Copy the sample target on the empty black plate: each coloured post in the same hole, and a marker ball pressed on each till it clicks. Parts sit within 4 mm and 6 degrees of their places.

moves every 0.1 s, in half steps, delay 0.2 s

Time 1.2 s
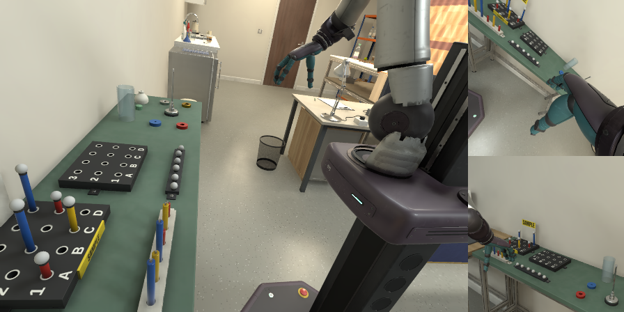C528 R556538469500600500401500483096t515488623i521606624m504606625r487607622l472604602e568450396

B511480489
B505491495
hold
hold
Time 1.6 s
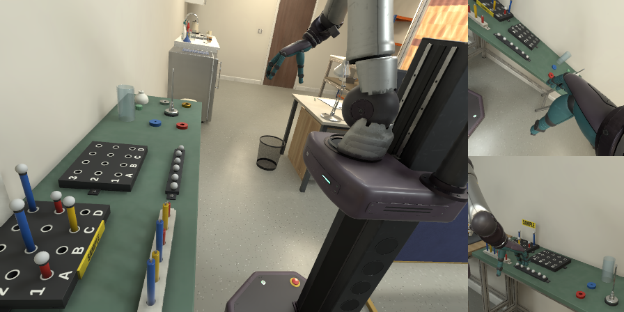C528 R552538482500600500401500488096t515488623i521606624m504606625r487607622l472604602e560450410

hold
hold
hold
hold
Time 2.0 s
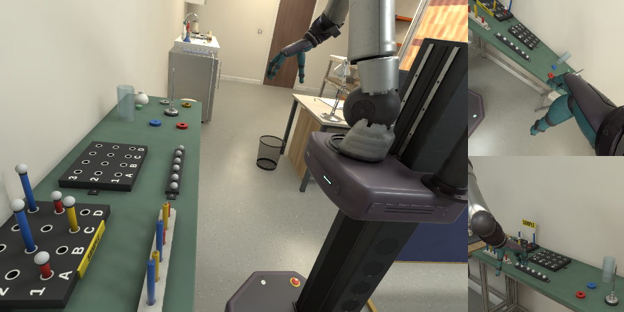C528 R552538481500600500401500488096t515488623i521606624m504606625r487607622l472604602e560450411

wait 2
Ri501500500r500495501
Rm501500500r500472499l501485506
Ri502500500m502500500r501440477l505454502
Rr502442452l507437477
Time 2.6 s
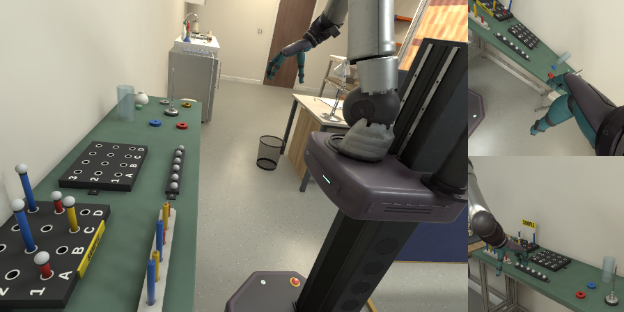C528 R552538481500600500401500488096t515488623i522605624m504606625r487603622l472604603e560450411

Rr505468448l506454454
Rl504483460
Rr500500489l501499481
Rl500501494
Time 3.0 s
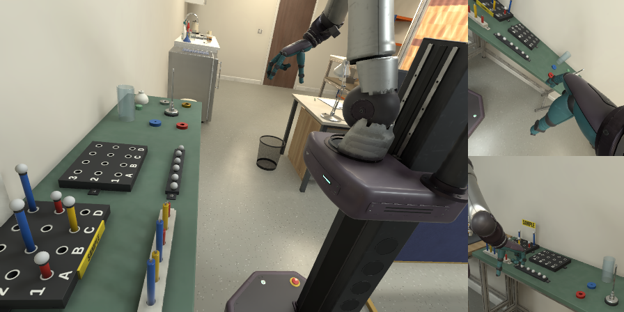C528 R552538481500600500401500488096t515488623i523606624m506606625r490540569l478538567e560450411

R498502494t500509501i500488501m500491500r500500499l501500496
R490508479t500512501i500485501m500488500
R476516457500500497500t500513501i501487500m500488500
R457528426501500492500t500512500i501489500m500488500
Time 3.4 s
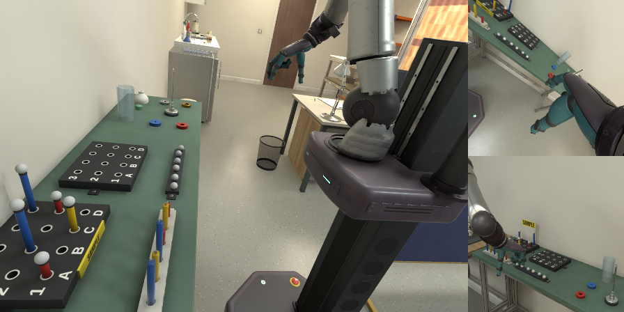C528 R552539481500600500401500488086t515496624i523594626m506599625r490540566l479539560e560450410

R442538402502500487500t500513500i500488500m500488500
R433544389502500485500t500512500i500488500m500488500
R431546385502500487500t500512500i500488500m501488500
R431546385t500510500i500489500m501488500
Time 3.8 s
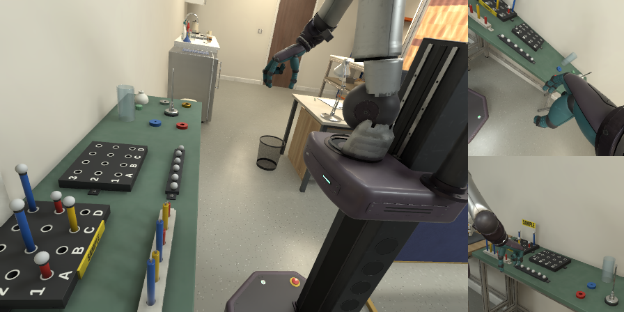C528 R543544467506600501401506488056t515511624i524580625m506584625r490540566l479539560e566446398

R431546385t500509500i500495500m500489500
R431546385t500504500i500496500m500495500
R433546386500500500500t500503500m500497500
R434546385t500500499i500499500
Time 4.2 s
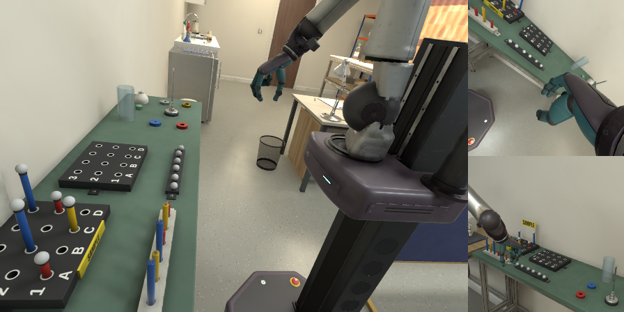C528 R532552448510600501401510488034t515522624i524570625m506570625r490540566l479539560e579444390

R434546385t500505499i500497499m500496499r500500499l500501499
R433546383t500501500i500499500m500499500r500500499l500501500
R431546385t500506499i500497499m500497499l500500499
R433546386t500500501i500501500m500501500r500500501l500500501
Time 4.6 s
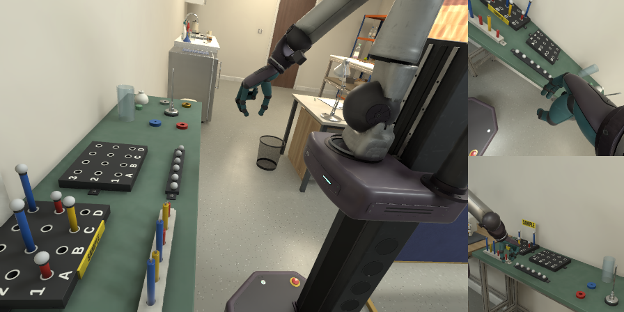C528 R520560429510599501401510488028t515525624i524567625m507568625r490540565l479539559e584444389

R433546386
R434546385i500502501
R433546386
R434546385
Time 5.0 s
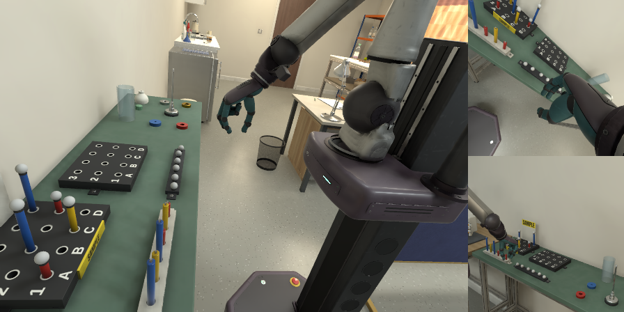C528 R510567412510599501401510488028t515525625i524568625m507568625r490540566l479539560e579444389

R433546386
R434546385l500500499
R434546388
R439544394498500504500
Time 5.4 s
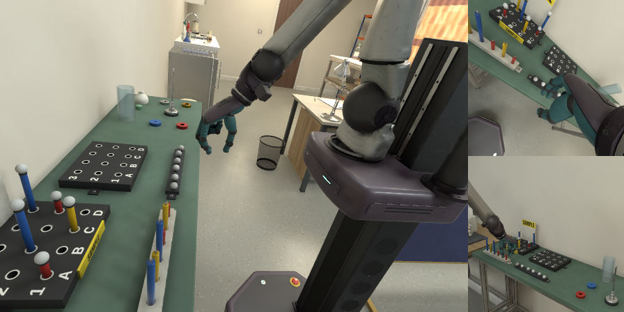C528 R497576391510599502401510488029t515525625i524569626m507569625r490540566l479539560e563446385

R443540401498500510500
R444540403499502514500
R442544400499502517500
R447550411499502514500
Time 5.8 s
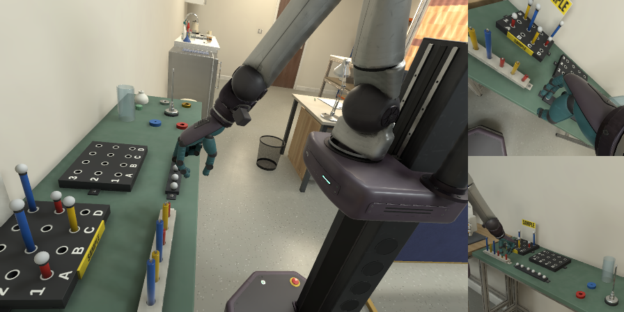C528 R488583375508600501401508488029t515525625i524569626m507569625r490540566l478539559e553450376

R455552427499500511500
R472548456e472562410
R487542476498500504500
R496530493
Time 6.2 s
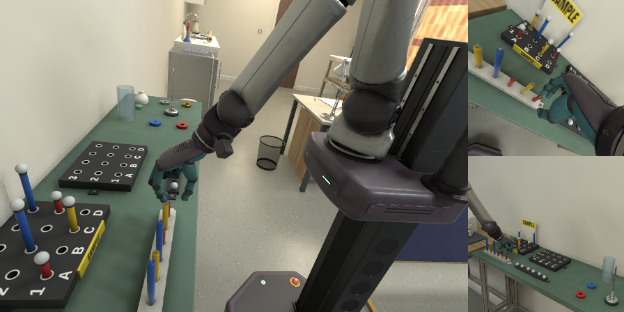C528 R479592360501600501401501488029t515525625i524569626m507569625r490540566l478539559e545463350

hold
hold
hold
hold
